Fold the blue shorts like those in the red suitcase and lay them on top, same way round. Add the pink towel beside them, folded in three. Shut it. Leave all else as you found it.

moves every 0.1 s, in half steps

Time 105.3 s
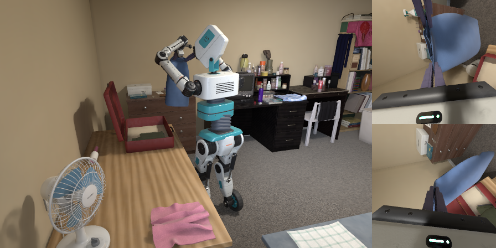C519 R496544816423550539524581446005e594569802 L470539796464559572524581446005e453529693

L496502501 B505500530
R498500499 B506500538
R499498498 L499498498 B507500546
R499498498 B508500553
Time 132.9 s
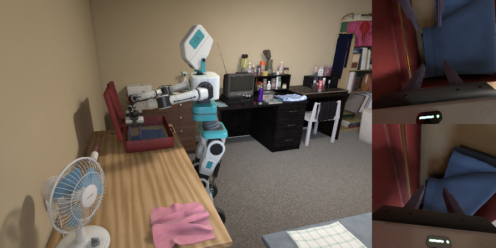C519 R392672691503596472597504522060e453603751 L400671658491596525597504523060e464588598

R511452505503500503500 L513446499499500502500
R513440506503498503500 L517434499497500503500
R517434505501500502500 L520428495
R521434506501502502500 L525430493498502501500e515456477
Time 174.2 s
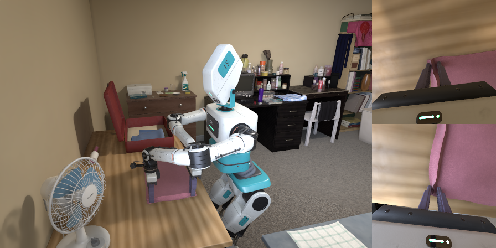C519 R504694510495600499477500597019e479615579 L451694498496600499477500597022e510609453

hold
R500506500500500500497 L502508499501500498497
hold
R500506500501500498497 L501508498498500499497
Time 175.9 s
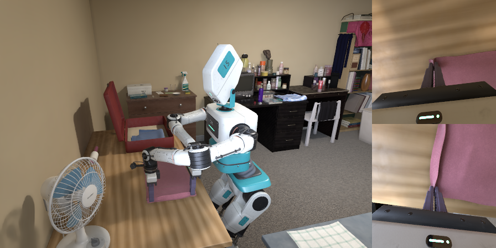C519 R504694510494600499477500597004e479615580 L451694498496600500477499597004e511610453

hold
hold
R500504500500500500506
L500508500500500500506
R500506500
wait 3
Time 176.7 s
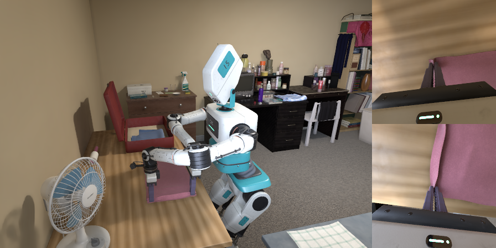C519 R504694510495600499477500597005e479615579 L451694498496600500477500597005e511610453

L500508500500500500506
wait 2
R499502502 L501504504
R498496506 L500498506
R497488512 L499490512
R496482515 L498482516
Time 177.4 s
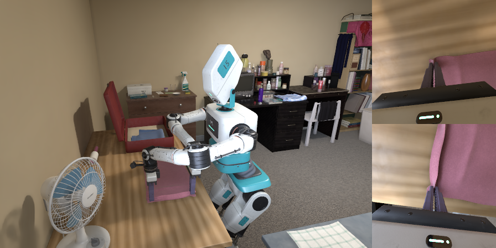C519 R504693512495600499477500597005e478614581 L451693499496600500477500597005e510609453

R494476519 L494476519498500499500
R496470522500500500500 L494472521
R495470524 L493470523
R495472524 L495470526
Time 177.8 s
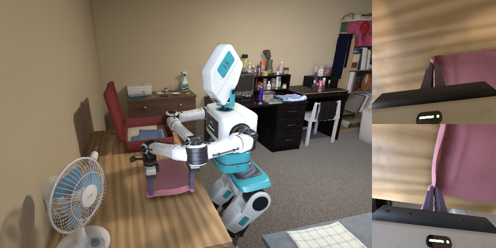C519 R502687516495600498477500597005e475611586 L450687504496600499477500597005e508607457

R495474526500500500500 L495472526499502502500
R492474527 L494472527499504504500
R494474527 L494474527499502504500
R494474527 L494476527499502504500
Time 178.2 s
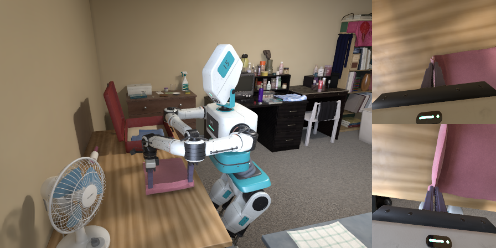C519 R501681522495600498477501597005e473607591 L448681510494600498479501598005e506604460

R494474527 L492476527499504504500
R494474527 L492474527501504504500e494482515
R494476529 L494474527501502504500e493480517
R494478529 L494476529499502504500
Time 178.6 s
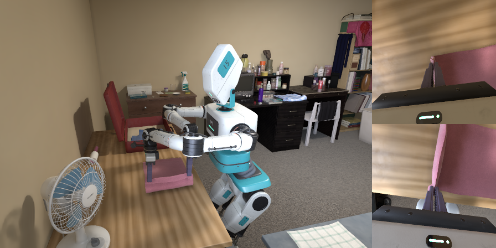C519 R500675528495600498477501597005e471604598 L447675516491600498481500598005e504600463

R493484531 L493484533498504506500
R492494535 L492494535
R492506535 L492506535501504504500
R493514533 L493516533499504504500
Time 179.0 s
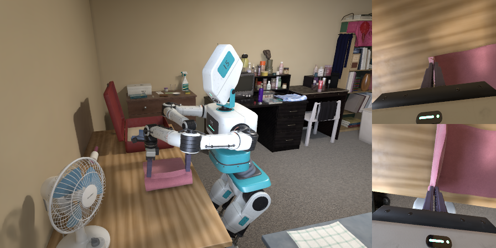C519 R498673536495600498477501597005e469603605 L445674524488599498483500599005e502599468

R493520531 L493520531499502504500
R493522531 L493520531501502504500
R494522529 L494522529501502504500
R494522529 L494524529499502504500
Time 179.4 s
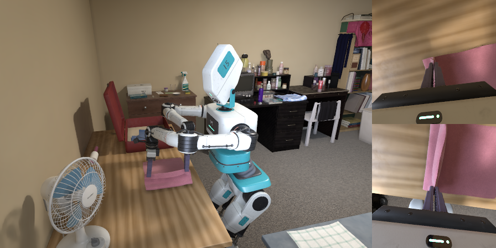C519 R496678543495600498477501597005e468606612 L443678530485599498484500599005e499602473

R491524531 L494524529
R493524531 L493522531499502502500e490506526
R494524529 L494524529e490506528
R494526527 L494526527
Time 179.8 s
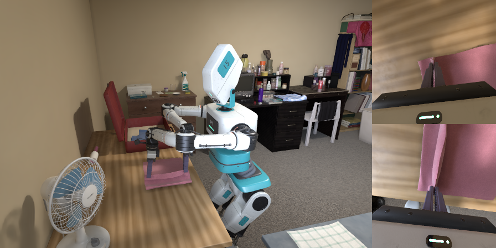C519 R495683550495600498477501597005e467608619 L442683537484599497485501599005e497604480

R494526527 L494526527
R492524527 L494524527
R495522524 L493522523
R496518520 L494518519
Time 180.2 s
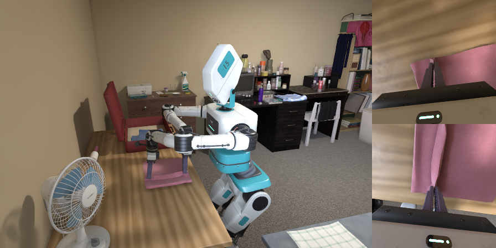C519 R493689555495600498477501597005e467611625 L441689543484599497485501599005e495608485

R496512513 L496512513
R497510510 L499510510
R498506506 L498506506
hold
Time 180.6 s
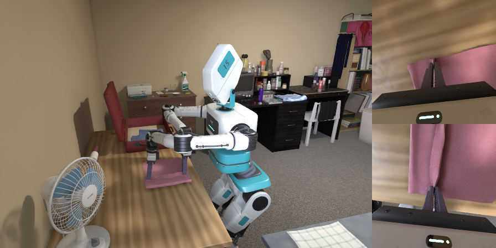C519 R493691558495600498477501597005e467613627 L440691545483599497485501599005e494609488

L500502500
hold
R500500500500500500540 L500502500502500501540
R500498500500500500540 L500500500500500500540
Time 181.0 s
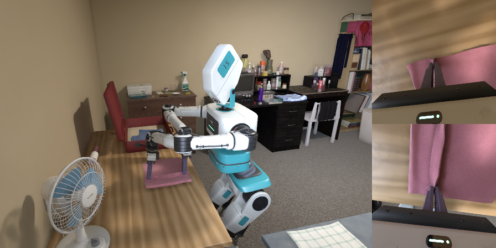C519 R493691558495600498477501597006e467613627 L440691545483599497485500599009e494609487

R500496500500500500540 L500498500500502500540
R500496500500500500540 L499496502500502500540
R500496500500500500540 L498494499500500500540
R500496500500500500539 L500496500500500500539
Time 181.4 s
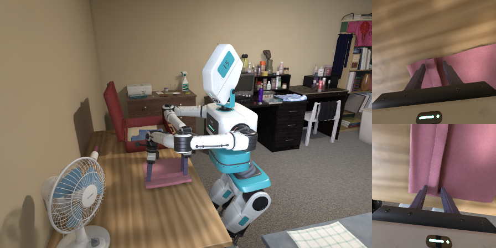C519 R493690558495600498477501597045e467612627 L440690545483599497486501599068e494609488

L500498500
R499498502 L499498504
R498500506 L498498506
hold
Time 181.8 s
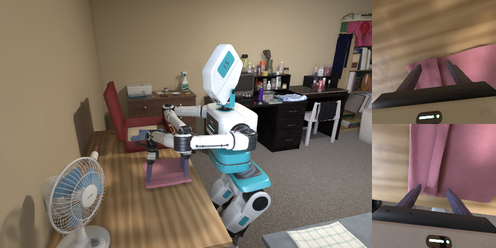C519 R493690558495600498477501597084e467612628 L440690546483599497486500599084e494609488

hold
hold
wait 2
R500504500 L500504500
R500508500 L500508500501498502500
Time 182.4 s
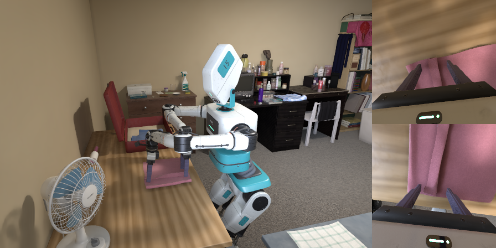C519 R493690558495600498477501597084e467612628 L440690546483599497486500599084e494609488

R498512501502500501500 L499512504
R496514505 L498512508
R495510511 L499508512
R496504515 L498502516
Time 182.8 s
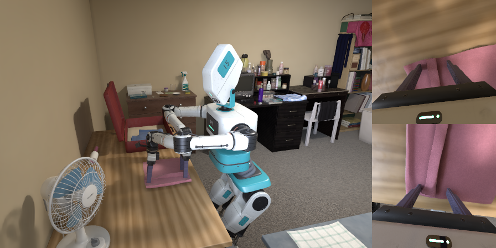C519 R492693560495600499477500597084e468613629 L439692548482598498485500599084e494610489

R497502518 L497500518
R497502518 L496500520
R497500518 L495500517
R494500519 L495500517
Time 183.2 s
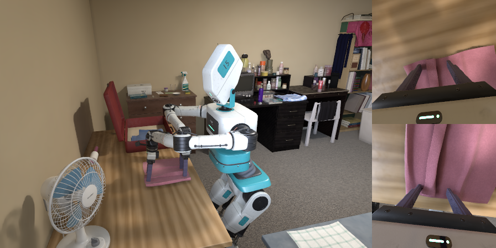C519 R491693564495600499477500597084e468613634 L438692552483598497485500599084e493611493

R494500519 L497500518
R496500520 L497500518
R497500518 L495500517
R495500517 L495500517e498498522
